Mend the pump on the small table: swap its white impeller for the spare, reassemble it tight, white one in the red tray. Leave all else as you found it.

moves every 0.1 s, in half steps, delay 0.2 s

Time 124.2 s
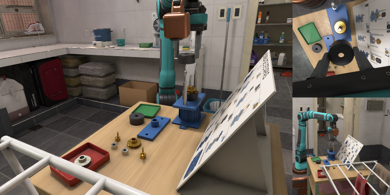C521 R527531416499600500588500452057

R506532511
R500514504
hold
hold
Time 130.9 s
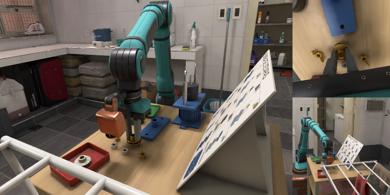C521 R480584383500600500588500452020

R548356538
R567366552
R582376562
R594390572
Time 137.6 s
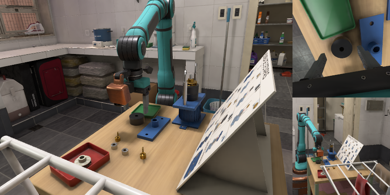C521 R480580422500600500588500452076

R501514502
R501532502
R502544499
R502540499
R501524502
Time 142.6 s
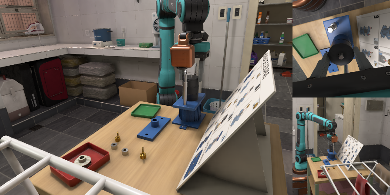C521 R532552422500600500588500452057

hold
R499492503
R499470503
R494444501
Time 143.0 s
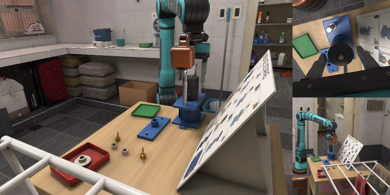C521 R532553422500600500588500452074

R472414490
R443402479
R408412461
R385440452
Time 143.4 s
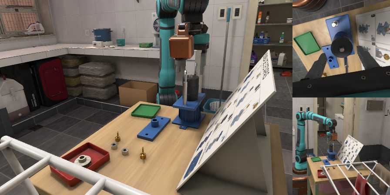C521 R531546422500600500588500452074

R378494448
R385546453
R409598463
R430630472
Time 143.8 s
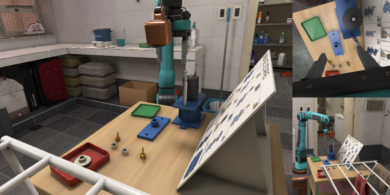C521 R513534414500600500588500452074

R454648482
R469652490
R484640495
R492618498
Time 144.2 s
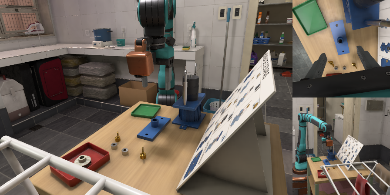C521 R499557408501600501588500452074

R496582500498500501500
R498550501
R499522503
hold
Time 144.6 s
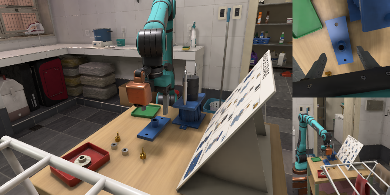C521 R497576407500600500588500452074

R501500502
hold
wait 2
R501514502
R501532502
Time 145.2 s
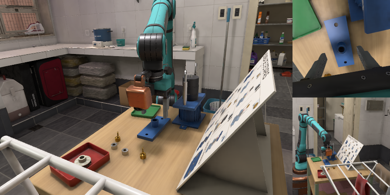C521 R497578407500600500588500452074

R500552500
R500558500
R500552500
R499540503
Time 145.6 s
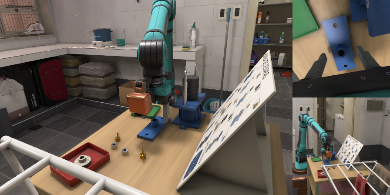C521 R498585407500600500588500452074

R499524503
R499510503500500500460
R501500502500500500460
R501498502500500500460
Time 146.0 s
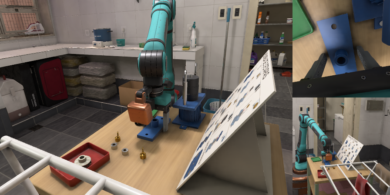C521 R497591407500600500588500452071

R501498502500500500490
R501494502500500500490
R501474502500500500490
R501448502
R501408502
R501378502
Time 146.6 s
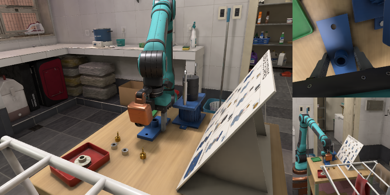C521 R498591407500600500588500452058

R501358502
R504352503
R511352508
R523354513
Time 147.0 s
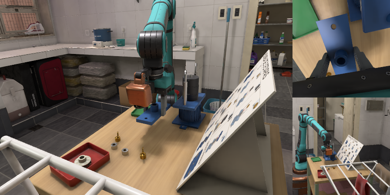C521 R498573407500600500588500452058

R544360522
R564374529
R588398541
R607424549
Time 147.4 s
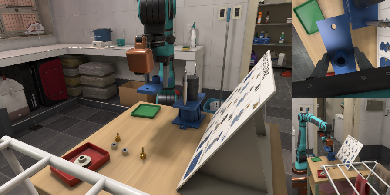C521 R500552408500600500588500452058

R618458554
R616484553
R595504544
R570510532
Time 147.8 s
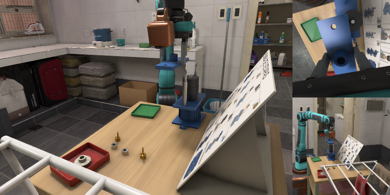C521 R517534416500600500588500452058

R540510519
hold
hold
hold
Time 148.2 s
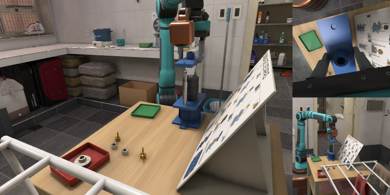C521 R531536422500600500588500452058

R496504502
R496512502
R498518501
R498522501
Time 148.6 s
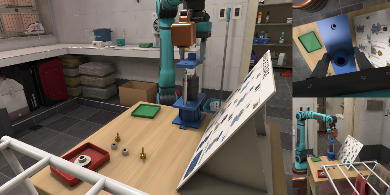C521 R532536422500600500588500452058

R498530501
R499540503
R499544503
R501542502
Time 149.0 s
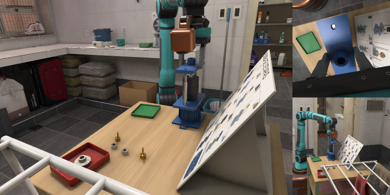C521 R531542422500600500588500452058

R499526503
hold
R499498503
hold
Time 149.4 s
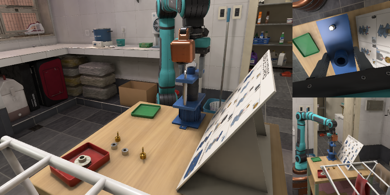C521 R532549422500600500588500452058

hold
R498500501498500501516
hold
hold
hold
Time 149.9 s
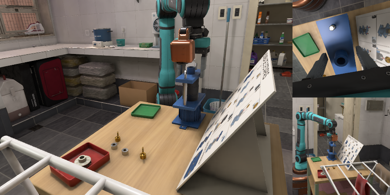C521 R532549422500600500588500452070

R501484502
R501462502
R492436498500498500500
R475418488500494500500
R448426471500490500500
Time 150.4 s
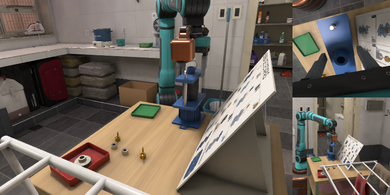C521 R532547422500600500588500452074

R417452451500486500500
R396488437500482500486
R383520428500478500500
R382542428500476500480
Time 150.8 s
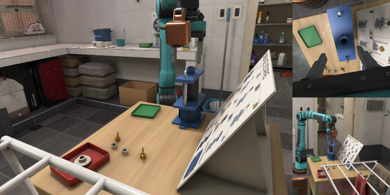C521 R525535418500600499590500456074

R382556430500474500500
R385568432501474502492
R387574432501472502500
R390580436499472502500
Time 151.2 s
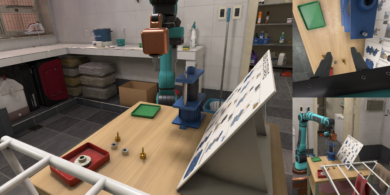C521 R507539407500600500594500467046

R394584435498474500500
R398588438498476500500
R402592440500476500500
R409596444500478502500
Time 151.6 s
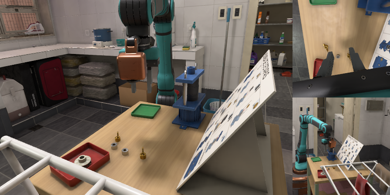C521 R486554394500600500599500485038

R420598453500482502500
R438588463498486502500
R460570477
R480546490498494500500
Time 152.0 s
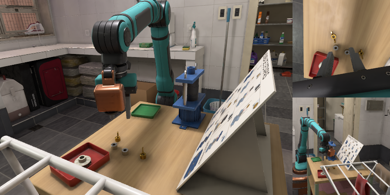C521 R470570384500600500600500498038

R494522496
hold
hold
hold
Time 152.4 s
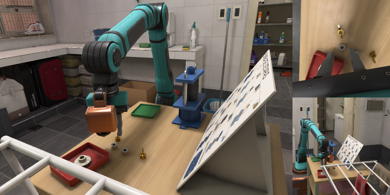C521 R464581380500600500600500502038

hold
hold
hold
R504496502
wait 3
R500498500
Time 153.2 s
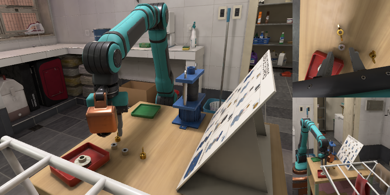C521 R464580380500600500600500502038

hold
R500510500
R502532502
R502552500
R504560500
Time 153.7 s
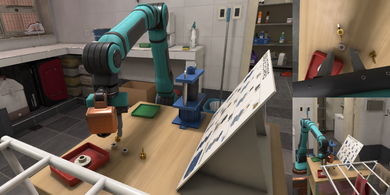C521 R464581380500600500600500502038

R502548500
hold
R502508502500500502462
hold
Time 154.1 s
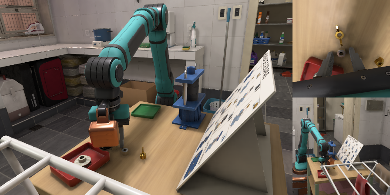C521 R465591380500600500600500502038

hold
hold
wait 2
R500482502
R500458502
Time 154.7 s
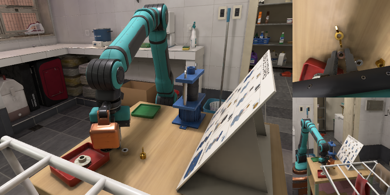C521 R465592380499600500600501502018

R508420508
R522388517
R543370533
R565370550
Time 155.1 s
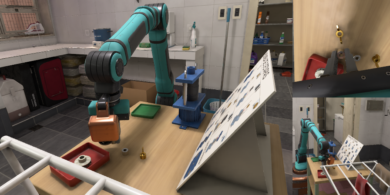C521 R465584380500600500600501502018

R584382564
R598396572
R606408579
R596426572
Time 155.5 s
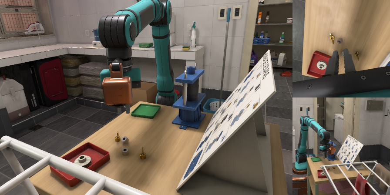C521 R474565387499600499600501502014

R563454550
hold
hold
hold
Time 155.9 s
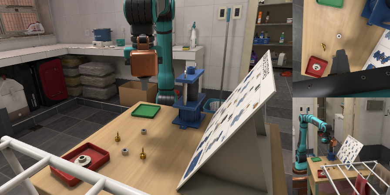C521 R490551399499600499600501503000

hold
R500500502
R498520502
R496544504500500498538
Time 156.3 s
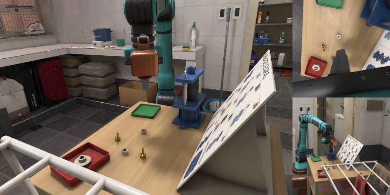C521 R491551399499600500600501502000

R494576506
R490598506
R490610506
R488608506
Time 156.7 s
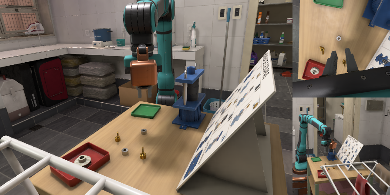C521 R490560400500600500600500503032

R492586504
R494562504
R498534502
hold
